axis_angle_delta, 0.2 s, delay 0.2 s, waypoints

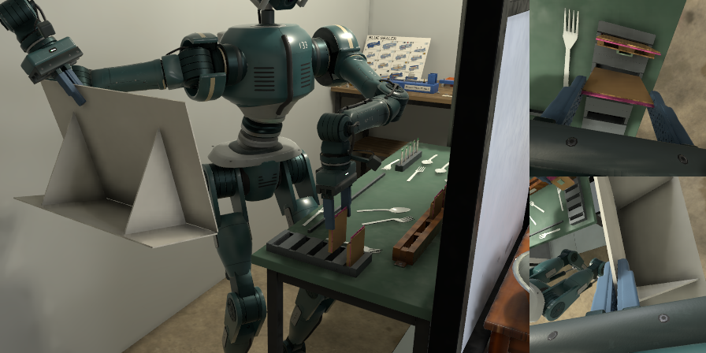R 259 -557 392, 37 46 -81, 48 -84 -26, 3. L 507 -69 112, 7 4 -100, 50 -87 0, 72. Base. Camera 1429 -716 623, -84 42 -34, 45 89 -1

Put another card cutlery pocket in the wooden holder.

right position: 0.0 0.0 0.1; rotation: 0.80 0.51 0.31 0.5; gripper: 0.0
left position: -0.2 5.5 6.1; rotation: 0.59 0.42 0.69 0.1; gripper: 6.8
base: 0.0 0.0 0.0
